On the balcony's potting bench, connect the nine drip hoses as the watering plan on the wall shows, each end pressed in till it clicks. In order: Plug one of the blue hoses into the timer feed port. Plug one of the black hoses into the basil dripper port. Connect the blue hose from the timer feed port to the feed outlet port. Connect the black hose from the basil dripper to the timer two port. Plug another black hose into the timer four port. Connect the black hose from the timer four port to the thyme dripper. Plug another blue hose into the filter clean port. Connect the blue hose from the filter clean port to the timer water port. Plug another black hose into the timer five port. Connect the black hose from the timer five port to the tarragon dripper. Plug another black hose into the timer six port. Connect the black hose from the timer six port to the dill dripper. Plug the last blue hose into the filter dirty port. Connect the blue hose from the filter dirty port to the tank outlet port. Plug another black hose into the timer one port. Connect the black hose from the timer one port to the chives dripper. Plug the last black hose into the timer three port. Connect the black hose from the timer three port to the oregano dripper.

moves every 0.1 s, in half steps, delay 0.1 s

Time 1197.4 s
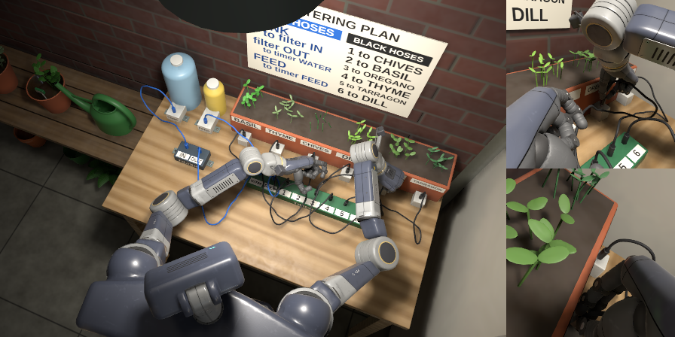C564 R608854406502599514593503462000t516538624i524552625m506555626r490542560l478540555e581810331 L547832394558566452428514432026t516482607i517425607m506457575r490460566l478461560e431831373

R496500501
hold
hold
hold
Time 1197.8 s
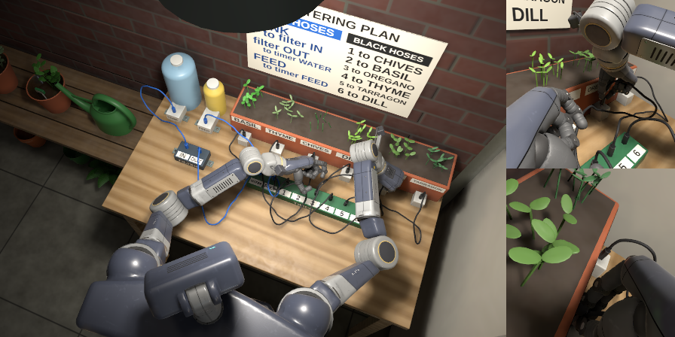C564 R608854407502599514593503462001t516538624i524551625m506556626r490542560l478540555e581810331 L547832394558566452428514432026t516482607i517425607m506457575r490460566l478461560e431831373

hold
hold
hold
hold
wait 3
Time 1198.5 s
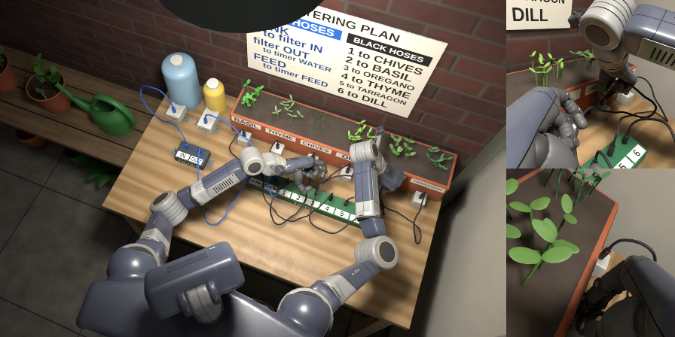C564 R608854407502599514593503462001t516538624i524551625m506556626r490542560l478540555e580810331 L547832394558566452428514432026t516482607i517425607m506457575r490460566l478461560e431831373

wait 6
R498512500
R498522500
R496520497
hold
